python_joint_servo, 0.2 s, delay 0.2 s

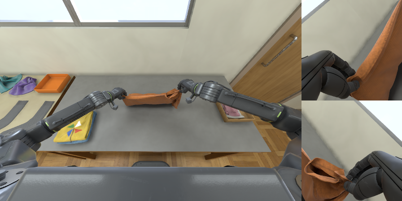R joints 57 64 -74 124 27 -46 56, 517 -174 1043, 29 12 -95, 88 36 31, 0, tips 14 36 102, 17 49 105, 4 48 105, -11 43 103, -23 46 92. L joints 32 55 -54 110 30 -36 33, 532 177 958, 27 -14 -95, -84 44 -30, 0, tips 14 -37 102, 18 -48 105, 3 -47 105, -11 -41 102, -23 -43 92. Torso joints 830. Base. Head 0 54. Camera 126 0 1490, 58 0 -82, 0 -100 0
right.servo_j([1.002, 1.119, -1.300, 2.165, 0.479, -0.798, 0.975])
right.gripper.move(0.000)
right.move_thumb(0.014, 0.036, 0.102)
right.move_index(0.017, 0.049, 0.105)
right.move_middle(0.004, 0.048, 0.105)
right.move_ring(-0.011, 0.043, 0.103)
right.move_little(-0.023, 0.046, 0.092)
left.servo_j([0.561, 0.959, -0.948, 1.922, 0.529, -0.621, 0.576])
left.gripper.move(0.000)
left.move_thumb(0.014, -0.037, 0.102)
left.move_index(0.018, -0.048, 0.105)
left.move_middle(0.003, -0.047, 0.105)
left.move_ring(-0.011, -0.041, 0.102)
left.move_little(-0.023, -0.043, 0.092)
torso.move(0.830)
base.move(0.000, 0.000, 0.000)
head.move(0.001, 0.951)

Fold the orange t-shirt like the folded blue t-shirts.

right.servo_j([0.881, 1.171, -1.310, 2.228, 0.325, -0.738, 1.041])
right.move_thumb(0.015, 0.046, 0.098)
right.move_index(0.017, 0.040, 0.102)
right.move_middle(0.003, 0.045, 0.103)
left.servo_j([0.412, 0.980, -0.915, 1.963, 0.389, -0.555, 0.641])
left.move_thumb(0.014, -0.049, 0.097)
left.move_index(0.017, -0.038, 0.101)
left.move_middle(0.004, -0.043, 0.103)
